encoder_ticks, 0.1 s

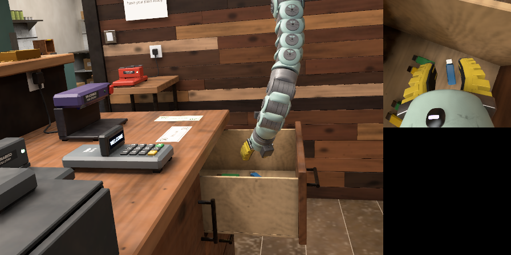R joints -57 0 -16 5 84 23 152, 277 120 87, 62 -16 -77, -27 -96 -2, 43. Torso joints 822. Camera -639 874 513, 84 -48 -26, -51 -86 -8
1404,2047,1868,2100,3003,2304,3777,43,822

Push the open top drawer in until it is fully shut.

1398,2039,1865,2111,2994,2304,3750,42,822
